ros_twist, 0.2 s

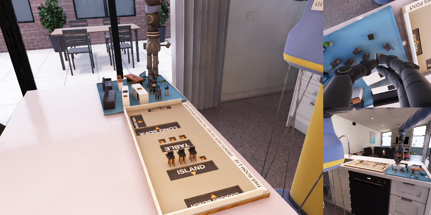R 702 -442 136, 3 4 -100, 42 91 5, 0, tips 0 -11 176, 15 11 178, -15 10 178. Base. Camera 992 678 515, -25 -86 -45, -96 29 -3

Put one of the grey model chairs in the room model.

twist: {linear: {x: 0.048, y: 0.209, z: 0.084}, angular: {x: 0.01, y: 0.06, z: 0.20}}
gripper: {position: 0.000}
thumb: {thumb_x: 0.000, thumb_y: 0.000, thumb_z: 0.000}
index: {index_x: 0.000, index_y: 0.000, index_z: 0.000}
middle: {middle_x: 0.000, middle_y: 0.000, middle_z: 0.000}
cmd_vel: {linear: {x: 0.000, y: 0.000}, angular: {z: 0.01}}
